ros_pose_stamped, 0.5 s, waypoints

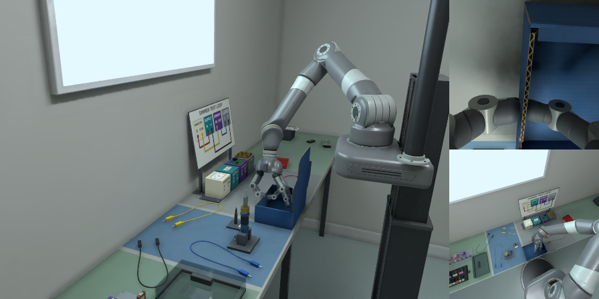R 423 -71 841, -4 26 -96, -100 6 5, 0, tips 0 -14 158, 30 98 176, 0 7 160, -30 98 176. Base. Camera 135 1336 1506, 31 -90 -30, -94 -33 2
pose: {position: {x: 0.4226, y: -0.0713, z: 0.8410}, orientation: {x: -0.676, y: 0.724, z: 0.109, w: 0.076}}
gripper: {position: 0.0000}
thumb: {thumb_x: 0.0000, thumb_y: -0.0139, thumb_z: 0.1578}
index: {index_x: 0.0303, index_y: 0.0980, index_z: 0.1756}
middle: {middle_x: 0.0000, middle_y: 0.0071, middle_z: 0.1602}
ring: {ring_x: -0.0303, ring_y: 0.0980, ring_z: 0.1756}
base: {forward: 0.0000, left: 0.0000, turn_left: 0.000}

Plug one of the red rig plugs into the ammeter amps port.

pose: {position: {x: 0.4228, y: -0.0715, z: 0.8410}, orientation: {x: -0.676, y: 0.725, z: 0.109, w: 0.076}}
gripper: {position: 0.0279}
thumb: {thumb_x: 0.0000, thumb_y: -0.0275, thumb_z: 0.1573}
index: {index_x: 0.0303, index_y: 0.1130, index_z: 0.1666}
middle: {middle_x: 0.0000, middle_y: 0.0239, middle_z: 0.1591}
ring: {ring_x: -0.0303, ring_y: 0.1130, ring_z: 0.1666}
base: {forward: -0.0002, left: 0.0000, turn_left: 0.000}
